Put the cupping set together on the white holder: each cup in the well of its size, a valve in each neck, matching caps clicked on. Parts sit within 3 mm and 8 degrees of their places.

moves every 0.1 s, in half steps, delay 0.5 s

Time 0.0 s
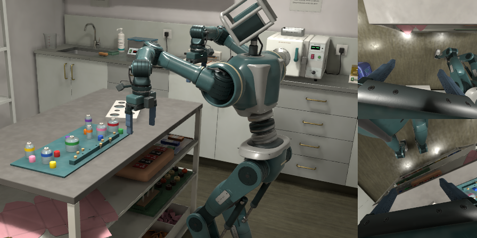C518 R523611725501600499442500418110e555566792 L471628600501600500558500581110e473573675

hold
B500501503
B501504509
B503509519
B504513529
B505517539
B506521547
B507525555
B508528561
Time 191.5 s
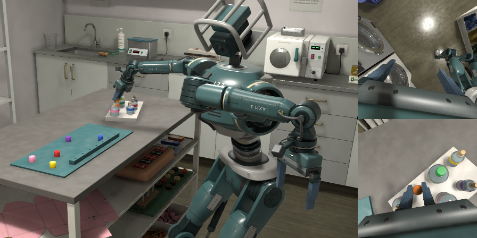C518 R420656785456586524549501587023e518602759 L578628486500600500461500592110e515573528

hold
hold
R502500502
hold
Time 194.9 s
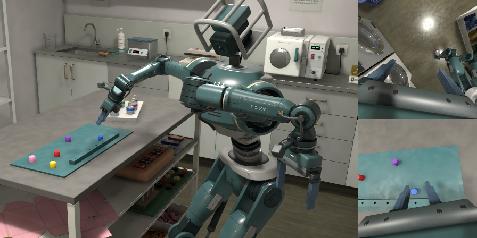C518 R417656688451586509519500598039e483599747 L578628486500600501461500592110e515573528

R500504500
hold
hold
hold
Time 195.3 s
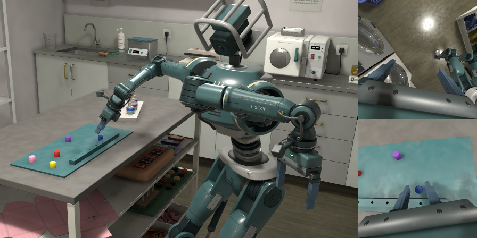C518 R417664684451587508518501598039e479599744 L578628486500600500461500592110e515573528

R500512500
R502524500
R502528500
R500522500502500500500
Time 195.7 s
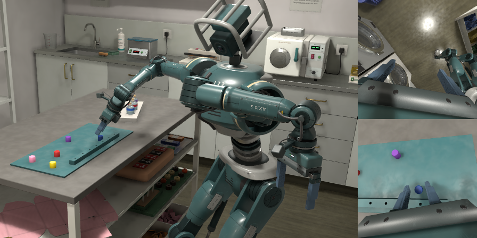C518 R417665684451587508518501598039e479600744 L578628486500600501461500592110e515573528

R500516500
R498508498
hold
R500500500
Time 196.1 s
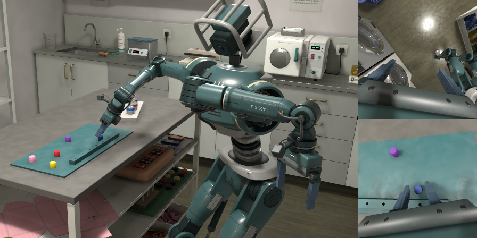C518 R418668684451587508518501598039e479600744 L578628486500600501461500592110e515573528

R500500500500500500461
hold
R500500500
hold
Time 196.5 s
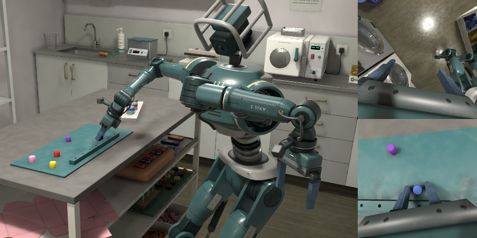C518 R417671684451587509518500598039e478601743 L578628486500600501461500592110e515573528

hold
hold
R500498500
R500488500
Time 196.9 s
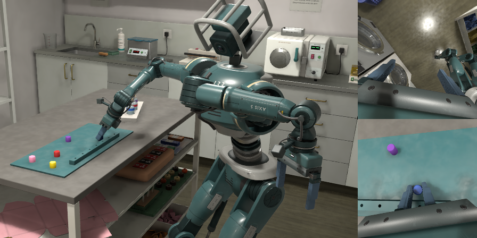C518 R417671684451587509518500598023e478601743 L578628486500600501461500592110e515573528

R500476500
R500464500
R502458500
R502470500
R500488500
hold
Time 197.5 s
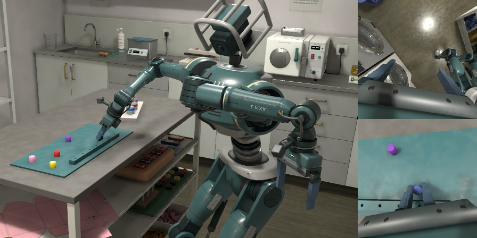C518 R417670684451587509518500598023e478601743 L578628486500600501461500592110e515573528

hold
R500486502
R501468506498502500500
R507446519498506500500
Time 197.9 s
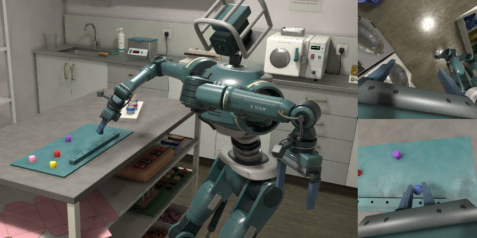C518 R418663684451587509518500598023e479599744 L578628486500600501461500592110e515573528

R512434536500512500500
R520438564500520498500
R525448585500526500500
R528464600500530500500
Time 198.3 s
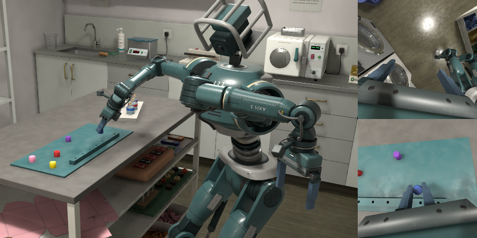C518 R417662684451587509518500598023e480599744 L578628486500600501461500592110e515573528

R530478604500532500500e572510528
R531488606500532500500e575516524
R531494606502532500500e571516522
R531498608502532498500
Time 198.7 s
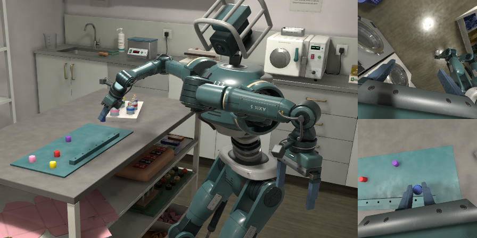C518 R420649692452587512526501597023e486598749 L578628486500600501461500592110e515573528

R533502609500532498500
R533502607500532500500
R533502607502534500500
R532502604502532500500e546510502
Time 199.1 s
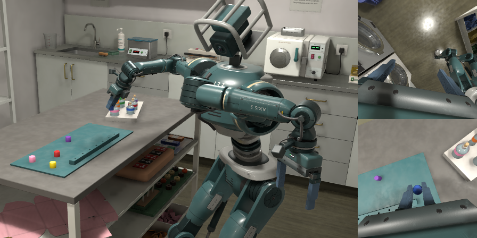C518 R426643714455587522547501588023e502600756 L578628486500600501461500592110e515573528

R532504601500532500500e542512501
R530510590500528500500e533510499
R526512579502524500500
R518512562502518500500
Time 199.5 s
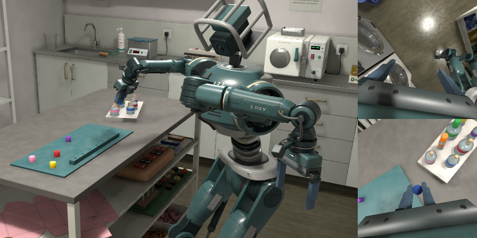C518 R433643737462587532567501575023e517602758 L578628486500600501461500592110e515573528

R515514547500514500500
R511518532500510500500
R507520519500506500500
R503518509
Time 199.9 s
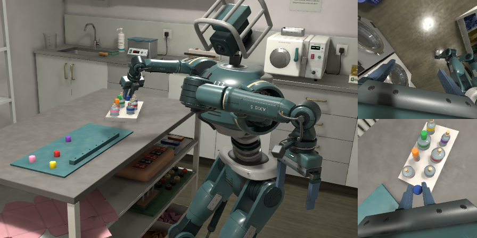C518 R439644758471587540582501557023e526604759 L578628486500600501461500592110e515573528

R500512502
R500508500
R500504500
hold
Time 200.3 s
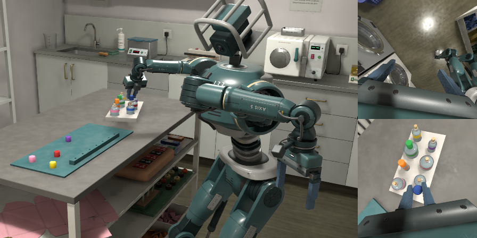C518 R442647769476587544588501548023e529604759 L578628486500600501461500592110e515573528

hold
R491502515
R485504528
R485508528
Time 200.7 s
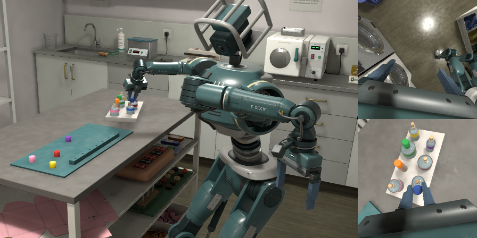C518 R443650770476587544588501547023e530604759 L578628486500600501461500592110e515573528

R491508519
R497512508
R500518502
R500520500e498506500
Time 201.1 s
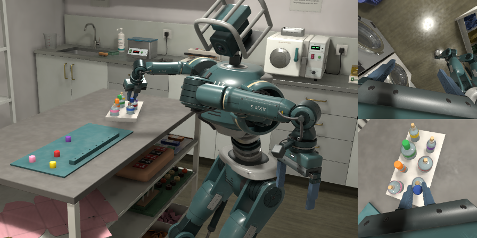C518 R442651772476587544588501547023e529604759 L578628486500600501461500592110e515573528

R500520500e496508499
R500520500
R500522500
R500526500
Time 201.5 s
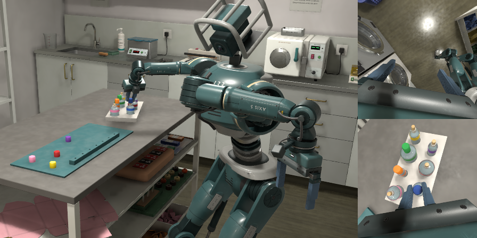C518 R440653776476587544588501547023e528603759 L578628486500600501461500592110e515573528

R500532500
R500532500
hold
R500522500497500495500
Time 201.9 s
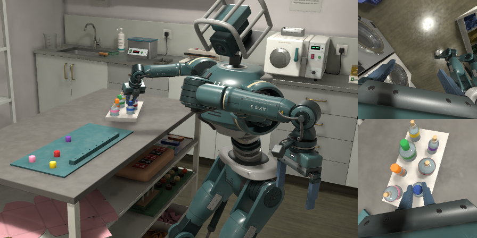C518 R440657776476586544588501547023e528604759 L578628486500600501461500592110e515573528

R502510500
R500500500
R500492500
R500490500
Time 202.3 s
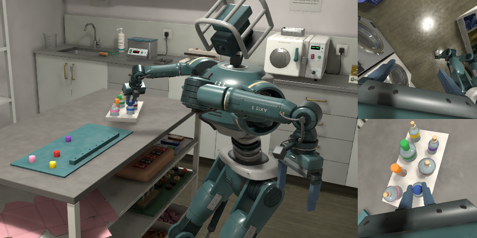C518 R440657776475585546588501547023e527604759 L578629486500600501461499592110e515573528

R500492500
hold
hold
R502506500
